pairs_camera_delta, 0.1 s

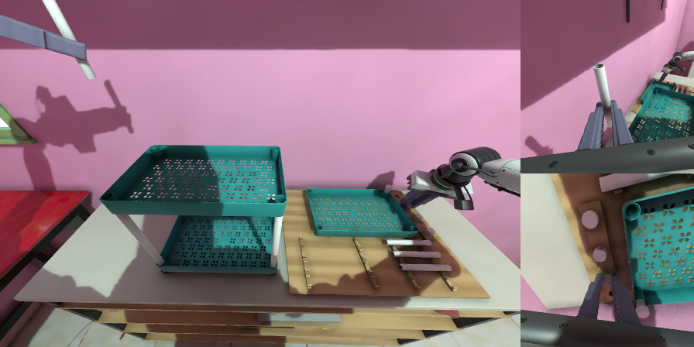R 537 108 627, 13 52 84, -93 -22 28, 20. L -317 -214 299, 71 -4 71, 63 49 -60, 13. Base. Head 0 40. Camera 521, 0 -77 -64

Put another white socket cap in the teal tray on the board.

R: position x=-2 y=-15 z=-12 grip=-20 | L: grip=-13 | base forward=+0 left=+0 turn_left=+0.0
